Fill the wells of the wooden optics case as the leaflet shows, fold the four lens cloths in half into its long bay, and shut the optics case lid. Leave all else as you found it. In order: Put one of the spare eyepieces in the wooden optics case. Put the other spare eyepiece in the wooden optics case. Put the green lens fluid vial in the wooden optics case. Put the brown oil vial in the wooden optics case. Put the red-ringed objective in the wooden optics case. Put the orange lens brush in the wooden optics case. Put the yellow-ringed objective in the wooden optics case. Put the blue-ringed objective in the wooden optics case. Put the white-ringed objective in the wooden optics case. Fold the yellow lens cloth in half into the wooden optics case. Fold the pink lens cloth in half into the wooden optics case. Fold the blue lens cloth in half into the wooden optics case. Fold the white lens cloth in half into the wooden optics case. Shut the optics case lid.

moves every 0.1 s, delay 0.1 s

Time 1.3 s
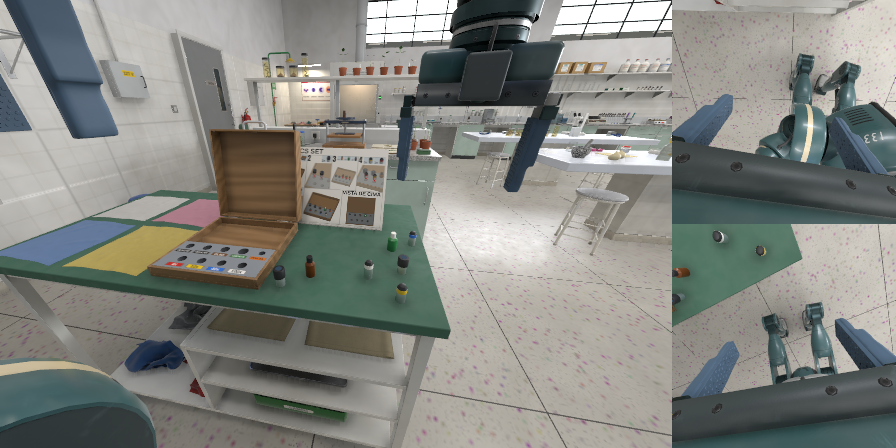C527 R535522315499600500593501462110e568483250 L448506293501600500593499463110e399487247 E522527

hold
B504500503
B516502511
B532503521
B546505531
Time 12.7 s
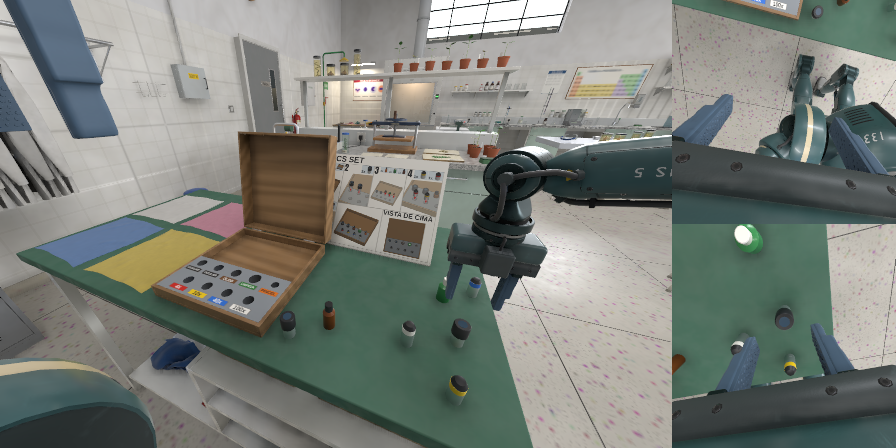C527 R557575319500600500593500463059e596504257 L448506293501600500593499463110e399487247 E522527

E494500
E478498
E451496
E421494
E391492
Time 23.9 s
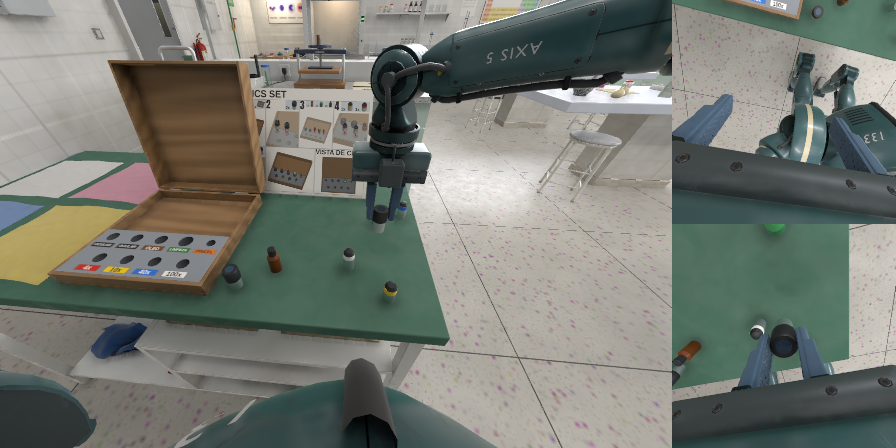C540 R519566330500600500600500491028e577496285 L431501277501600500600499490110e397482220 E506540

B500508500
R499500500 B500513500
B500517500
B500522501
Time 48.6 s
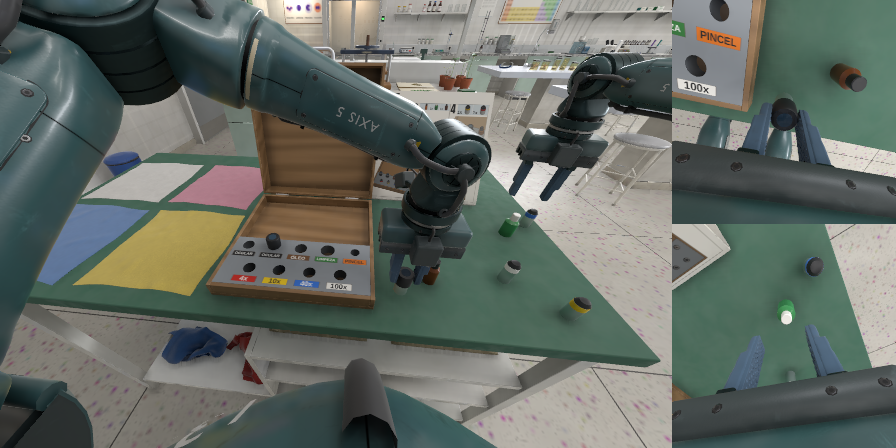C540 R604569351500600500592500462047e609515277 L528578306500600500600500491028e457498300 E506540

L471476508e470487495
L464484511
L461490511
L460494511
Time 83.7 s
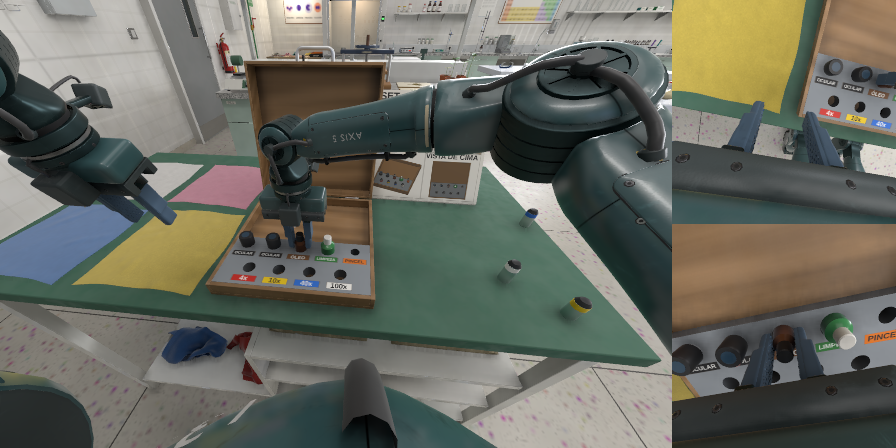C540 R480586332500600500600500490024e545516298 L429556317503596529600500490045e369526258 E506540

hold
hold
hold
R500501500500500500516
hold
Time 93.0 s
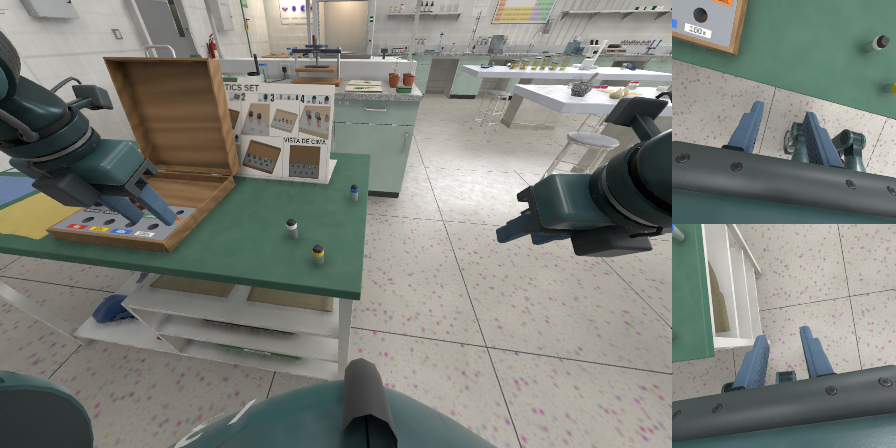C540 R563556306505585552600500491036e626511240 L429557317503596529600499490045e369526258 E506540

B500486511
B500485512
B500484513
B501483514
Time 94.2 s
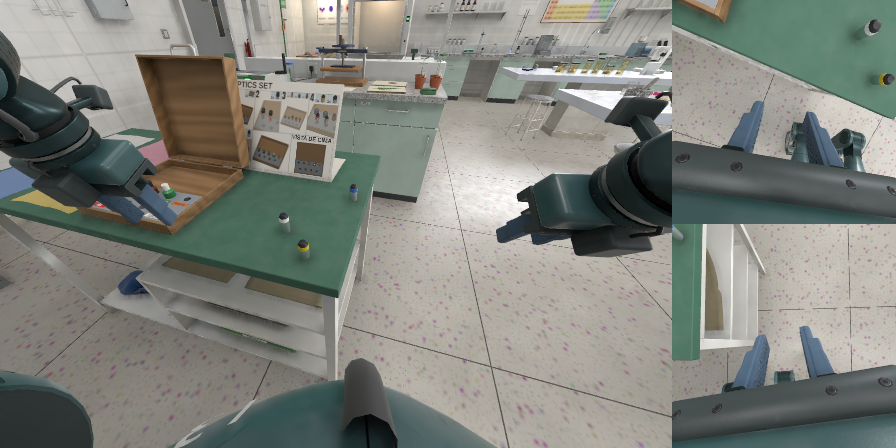C540 R563556306505585552600500491036e626511240 L429557317503596529600499490045e369526258 E506540

B501472523
B501471523
B501470524
B501469525
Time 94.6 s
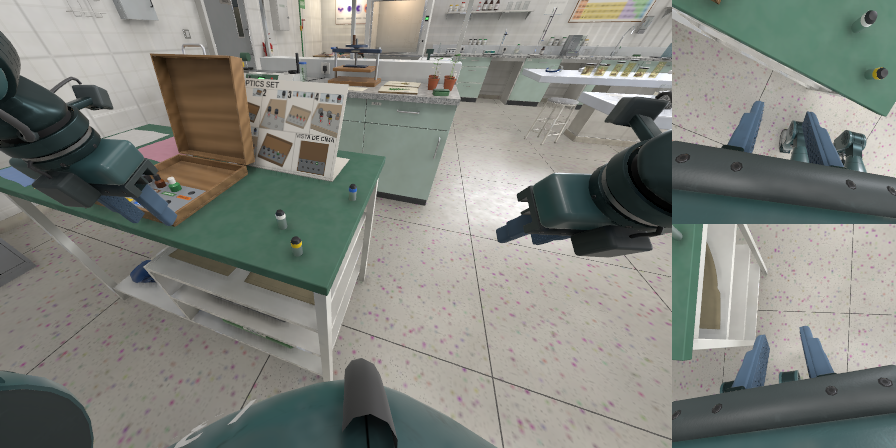C540 R563556306505585552600500491036e626511241 L429557317503596529600499490045e369526258 E506540

B501468526
B501467527
B501466527
B501465528
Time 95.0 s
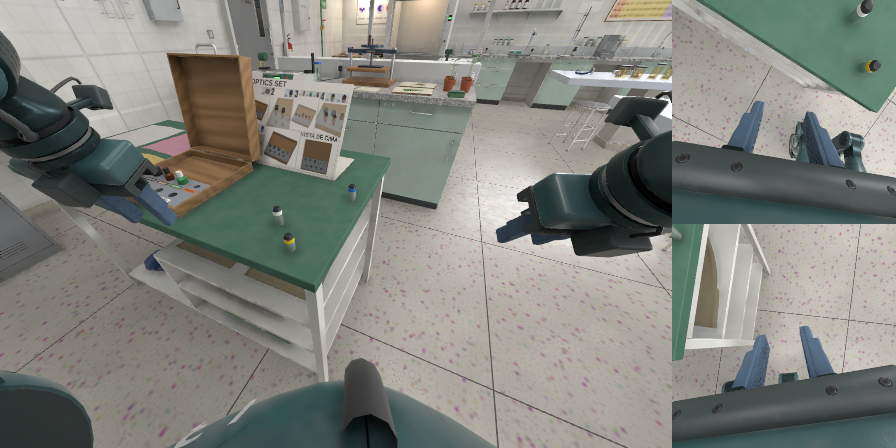C540 R563556306505585552600500491036e626511241 L429557317503596529600499490045e369526258 E506540

B501464529
B501464530
B501463529
B501462530
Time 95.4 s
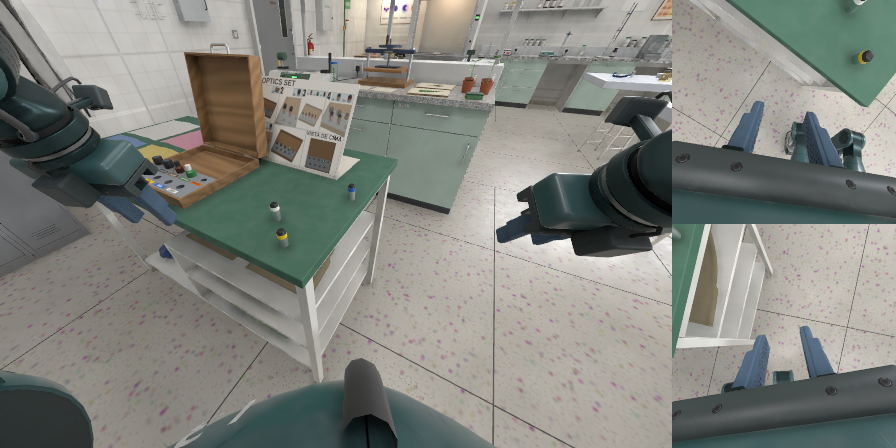C540 R563556306505585552600500491036e626511241 L429557317503596529600499490045e369526258 E506540

B501462531
B501461531
B501460532
B501459533
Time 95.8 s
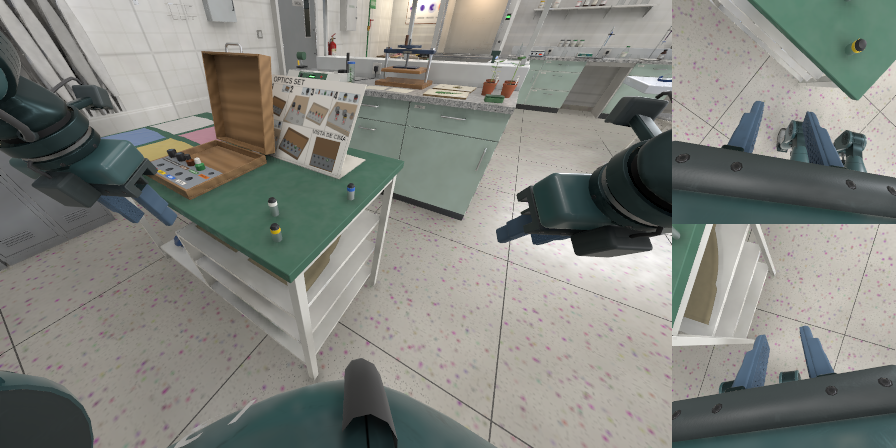C540 R563556306505585552600500491036e626511241 L429557317503596529600499490045e369526258 E506540

B501460533
B501459533
B501459533
B501458534
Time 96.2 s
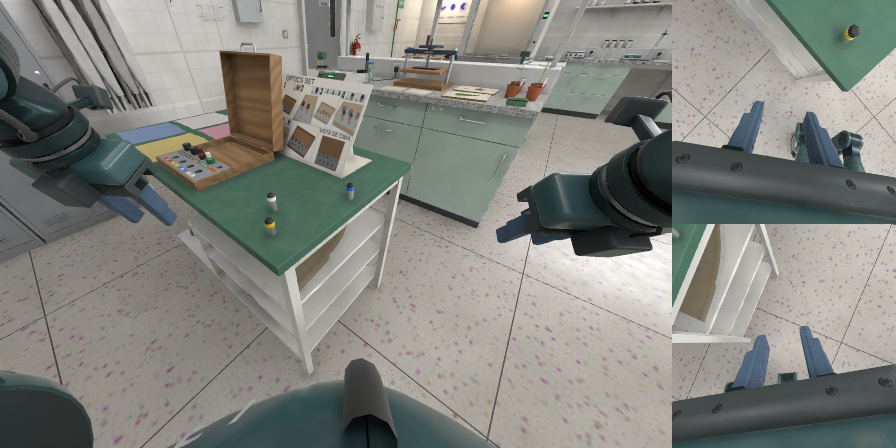C540 R563556306505585552600500491036e626511240 L429557317503596529600499490045e369526258 E506540

B501458534
B502458534
B502457534
B501457534
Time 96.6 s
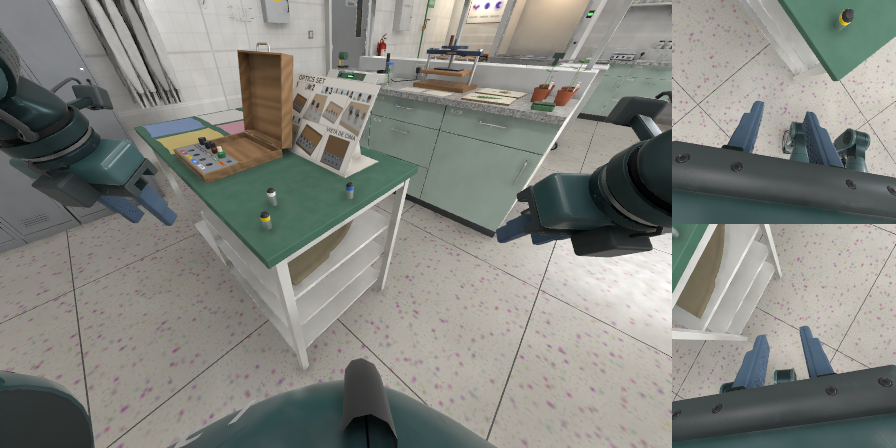C540 R563556306505585552600500491036e626511241 L429557317503596529600499490045e369526258 E506540

B501457535
B501457535
B502457535
B502456535
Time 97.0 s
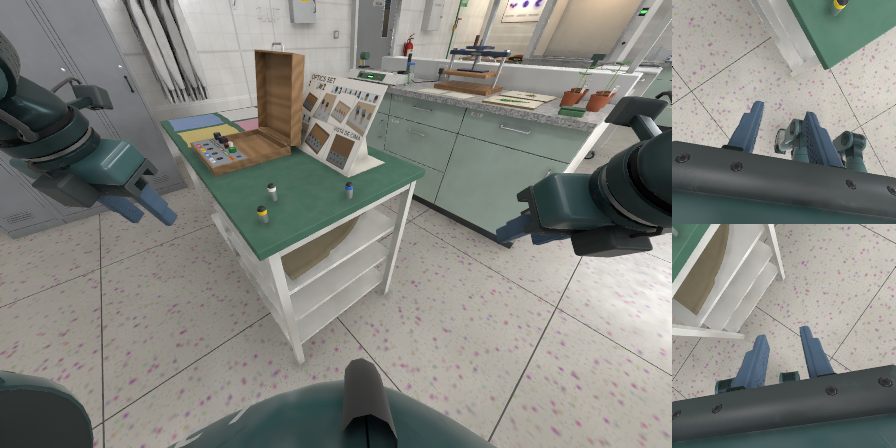C540 R563556306505585552600500491036e626511241 L429557317503596529600499490045e369526258 E506540

B501456535
B501457535
B501458534
B502458534
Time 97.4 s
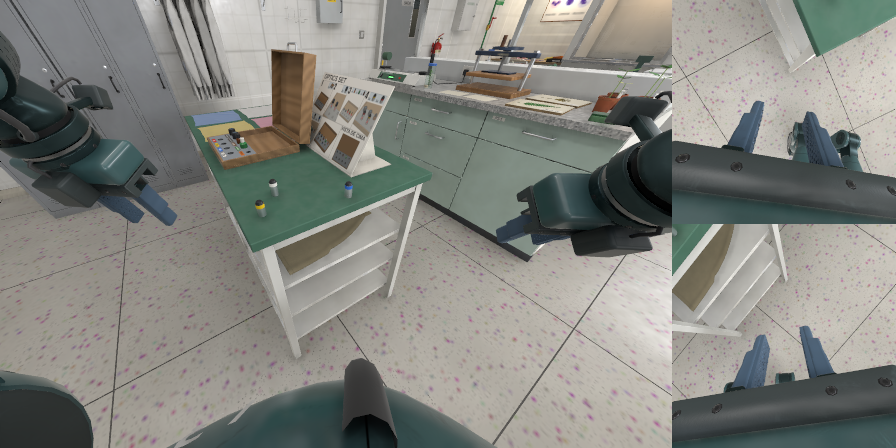C540 R563556306505585552600500491036e624511239 L429557317503596529600500490045e367526260 E506540

B501457534
B501457534
B501458534
B502458534
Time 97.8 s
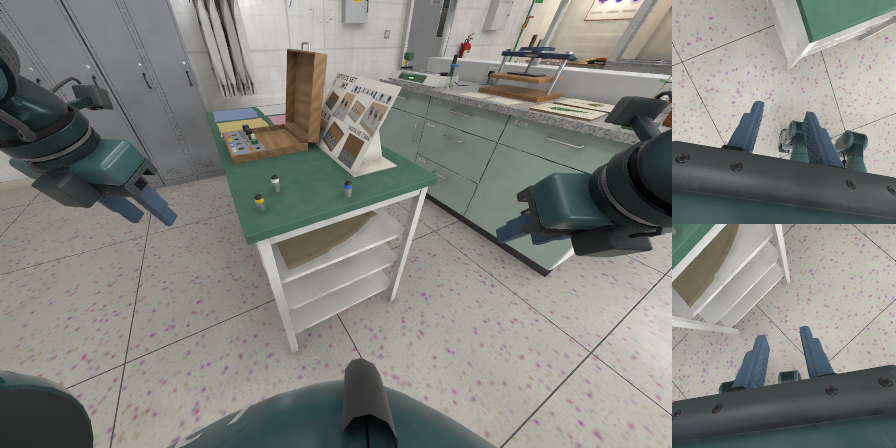C540 R563556306505585552600500491036e626511241 L429557317503596529600499490045e369526258 E506540

B501459533
B501460532
B501460532
B501460532
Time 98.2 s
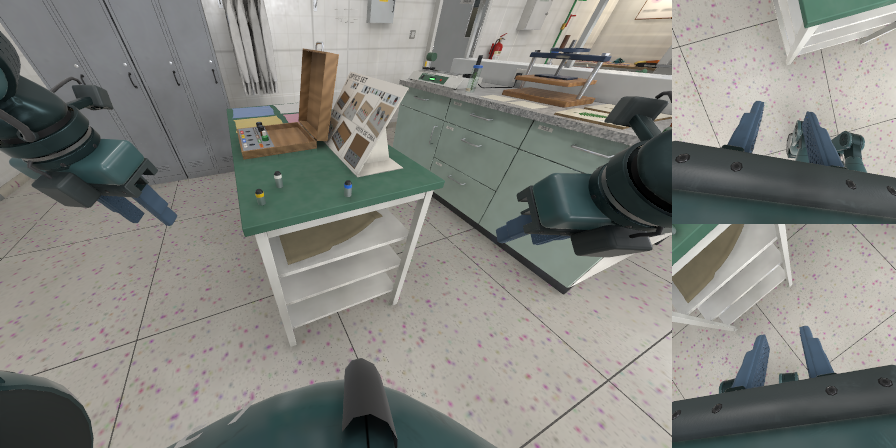C540 R563556306505585552600500491036e626511241 L429557317503596529600499490045e369526258 E506540

B501461532
B501462531
B501462531
B501463529
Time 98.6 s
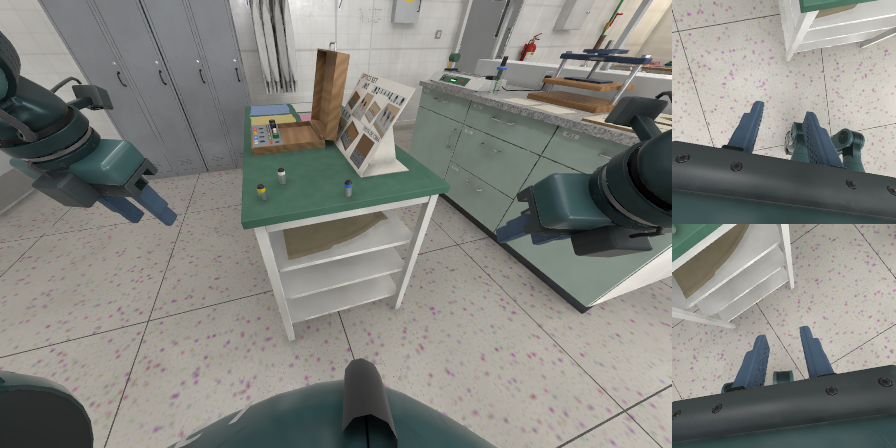C540 R563556306505585552600500491036e626511240 L429557317503596529600500490045e369526258 E506540

B501463530
B501464528
B501465528
B501466527
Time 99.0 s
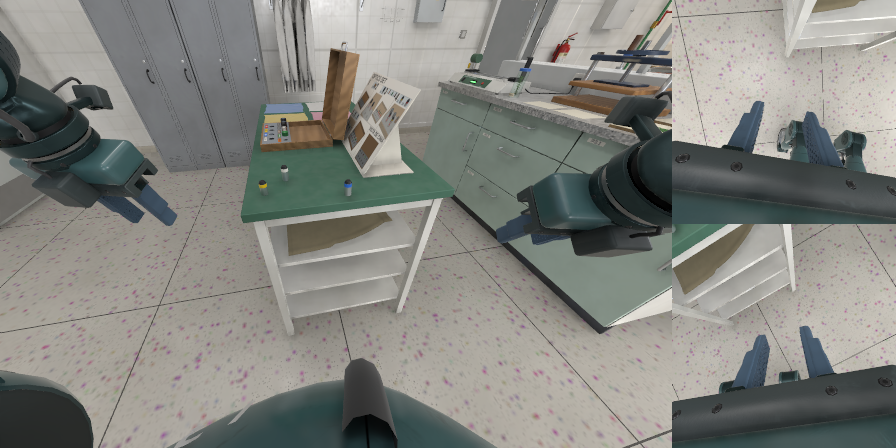C540 R563556306505585552600500491036e626511241 L429557317503596529600499490045e369526258 E506540

B501468527
B501468526
B501469525
B501470524
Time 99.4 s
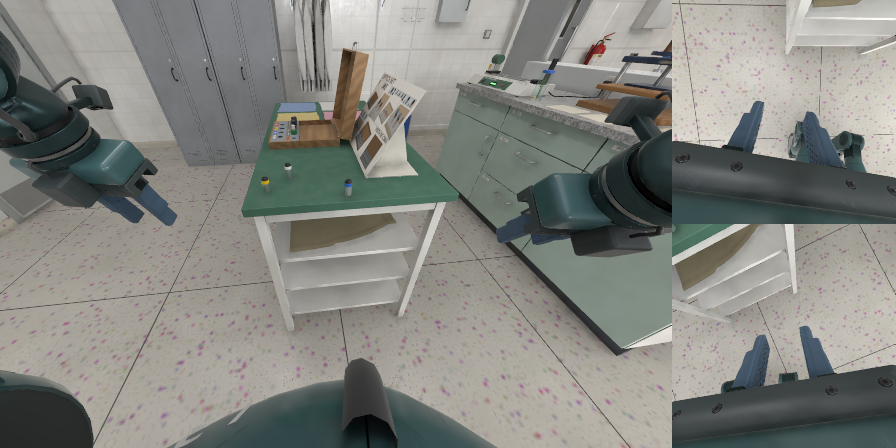C540 R563556306505585552600500491036e626511241 L429557317503596529600500490045e369526258 E506540

B500471523
B500472523
B500473522
B501474521
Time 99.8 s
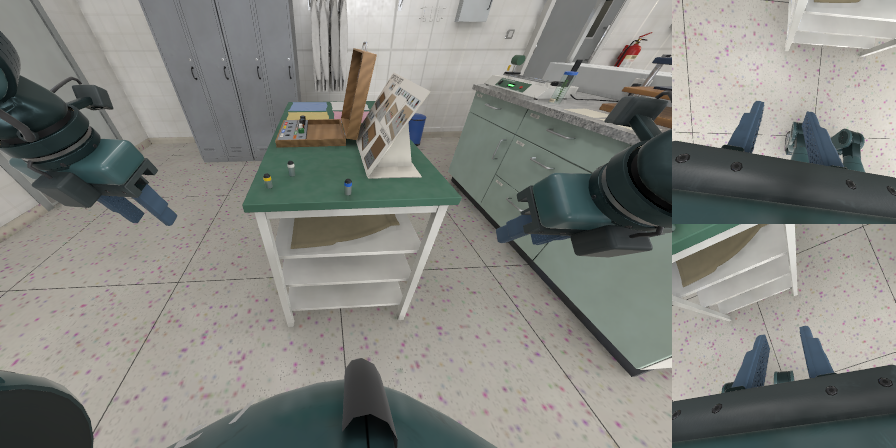C540 R563556306505585552600500491036e626511241 L429557317503596529600500490045e369526258 E506540

B501475520
B501476519
B500478518
B500479517
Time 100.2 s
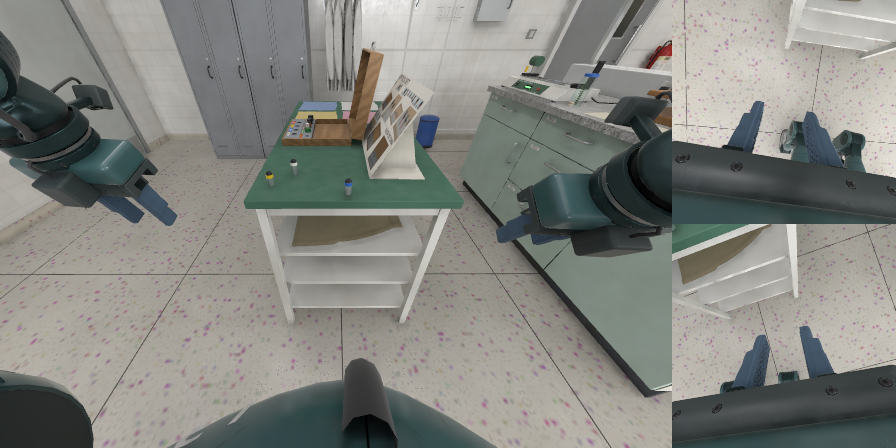C540 R563556306505585552600500491036e626511240 L429557317503596529600500490045e369526258 E506540

B500481515
B500481515
B500483514
B500484513
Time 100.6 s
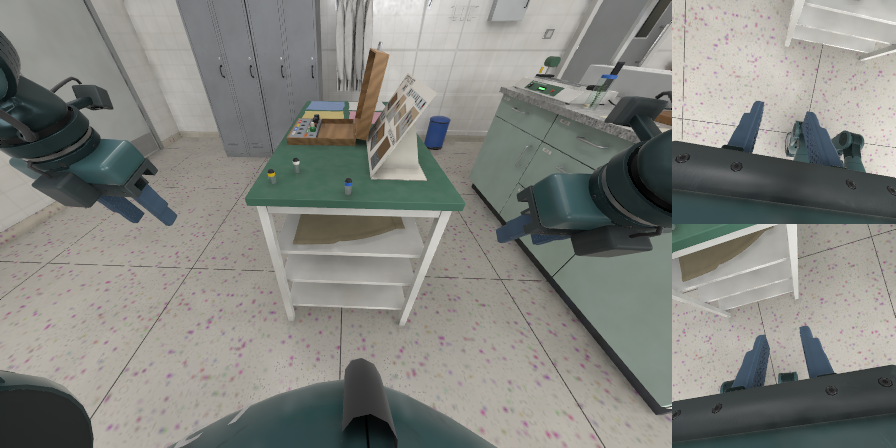C540 R563556306505585552600500491036e626511241 L429557317503596529600500490045e369526258 E506540

B501485511
B501487510
B500488510
B500490509
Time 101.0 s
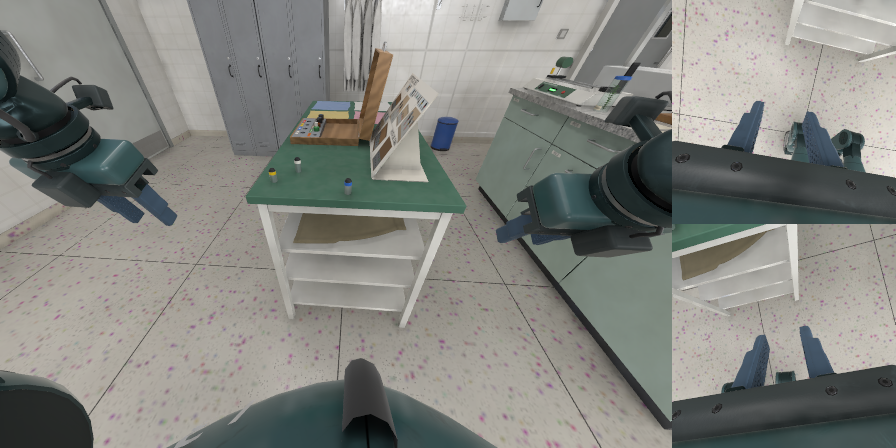C540 R563556306505585552600500491036e626511240 L429557317503596529600500490045e369526258 E506540

B500491508
B500492506
B500493505
B500495504
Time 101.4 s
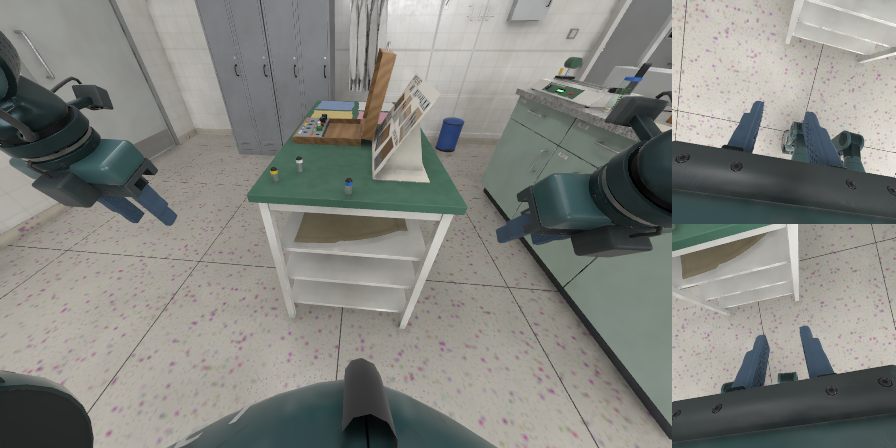C540 R563556306505585552600500491036e626511241 L429557317503596529600500490045e369526258 E506540

B500497503
B500498502
hold
B500499500
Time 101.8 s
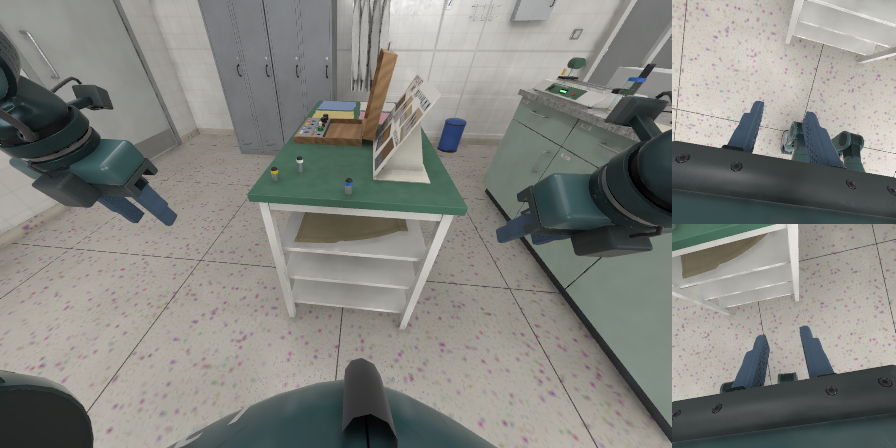C540 R563556306505585552600500491036e626511240 L429557317503596529600500490045e369526258 E506540

B500498501
B500496503
B500495504
B500494505
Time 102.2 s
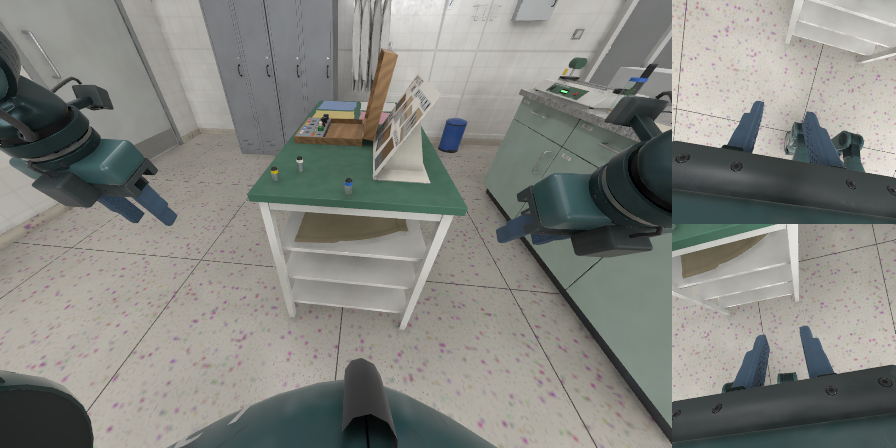C540 R563556306505585552600500491036e626511240 L429557317503596529600500490045e369526258 E506540

B500493506
B500491508
B500489509
B500488510
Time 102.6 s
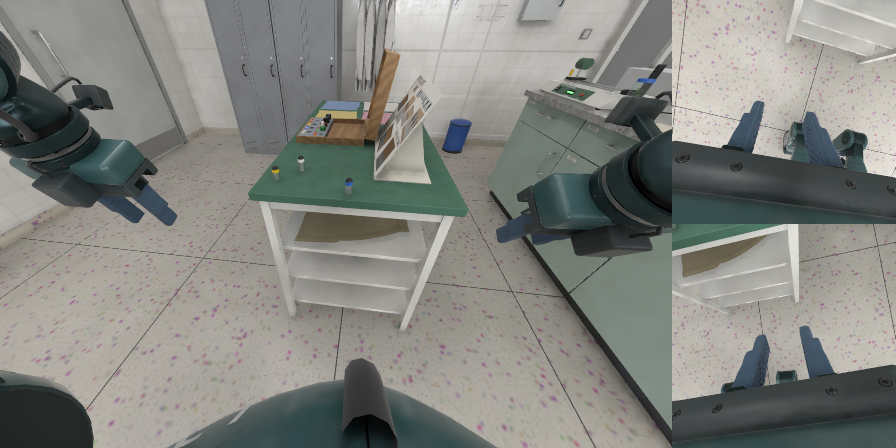C540 R563556306505585552600500491036e626511240 L429557317503596529600499490045e369526258 E506540

B500487510
B500486511
B500484513
B500483514
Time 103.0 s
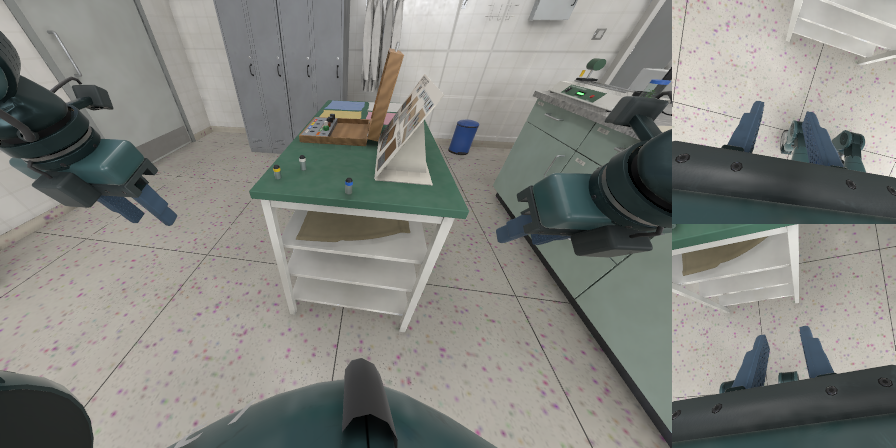C540 R563556306505585552600500491036e626511240 L429557317503596529600499490045e369526258 E506540

B500481515
B501480516
B501479518
B500478518
